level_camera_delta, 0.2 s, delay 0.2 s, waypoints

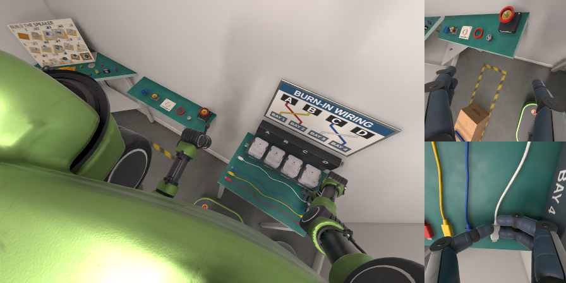R 517 998 93, -5 100 -3, 45 5 89, 4, tips 0 -10 126, 12 10 129, -12 11 130. L -82 817 413, -28 77 57, 85 48 -22, 126, tips 0 75 145, 12 -74 147, -12 -74 147. Base. Camera 998, 0 90 43, 100 0 0

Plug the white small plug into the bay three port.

R498491499500501500496t500512492i500490494m500488494 L500500500499501500500i500500500m500500500 B500500500
